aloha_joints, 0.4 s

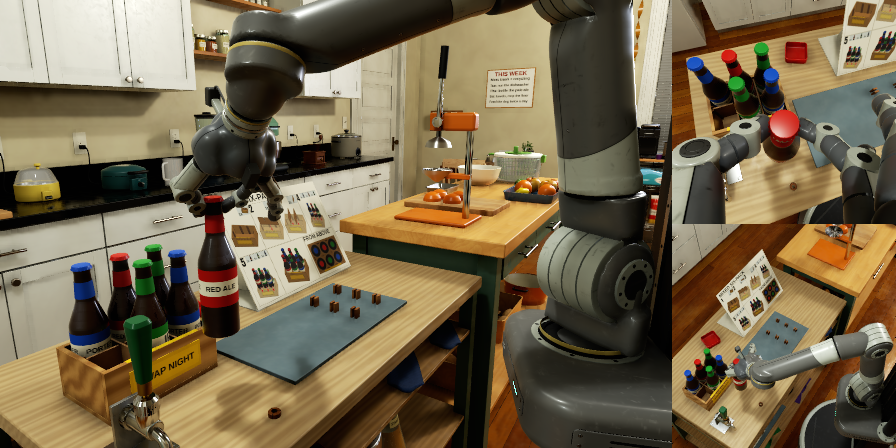R joints -35 4 -13 106 -66 67 158, 621 45 341, 52 -47 -71, -67 -75 0, 20, tips 0 -23 175, 30 95 176, 0 20 177, -30 94 177. Torso joints 670. Base. Camera 279 697 475, 22 -95 -23, -98 -22 -1
[-0.611, 0.077, -0.223, 1.854, -1.153, 1.173, 2.763, 0.13, 0.000, -0.023, 0.175, 0.030, 0.095, 0.176, 0.000, 0.020, 0.177, -0.030, 0.094, 0.177, 0.670, 0.000, 0.000, 0.000]

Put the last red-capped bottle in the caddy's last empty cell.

[-0.677, 0.294, -0.270, 1.564, -1.082, 1.248, 2.678, 0.03, 0.000, -0.003, 0.166, 0.030, 0.095, 0.177, 0.000, -0.012, 0.162, -0.030, 0.095, 0.176, 0.670, 0.000, 0.000, 0.000]
